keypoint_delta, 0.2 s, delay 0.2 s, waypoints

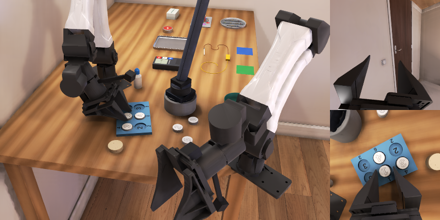R -112 589 768, 44 89 -8, -16 0 -99, 42. L 3 521 367, -79 27 -54, 46 -31 -83, 75. Camera 612, 0 60 80, 100 0 0

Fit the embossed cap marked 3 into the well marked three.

R500487500500501494501501503
